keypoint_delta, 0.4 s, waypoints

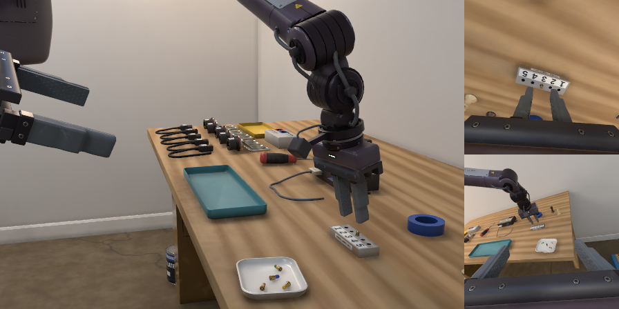R -144 70 490, 79 35 50, 42 28 -86, 110. L 195 274 779, 20 97 11, -47 0 88, 28. Camera 334, 0 22 98, 100 1 0

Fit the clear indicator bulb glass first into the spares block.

R499500500501500501501499501 L494437497499500501499500500
